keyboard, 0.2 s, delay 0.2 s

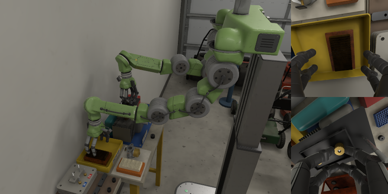R -86 695 1115, 11 99 -11, 69 0 72, 16, tips 18 -16 147, 18 16 147, -18 7 143, -18 -7 143. L -243 820 874, -1 100 0, -43 0 -90, 95, tips 18 56 147, 18 -56 147, -18 -55 147, -18 55 147. Base. Camera 1771, 0 51 86, 100 0 0

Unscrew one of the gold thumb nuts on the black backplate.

R> a8 r1 s1 e26 z5 index 0 1 0 middle 0 2 1 ring 0 -2 1 L> d9 r21 w3 e12 x25 thumb 0 -5 0 index 0 8 0 middle 0 8 0 ring 0 -8 0
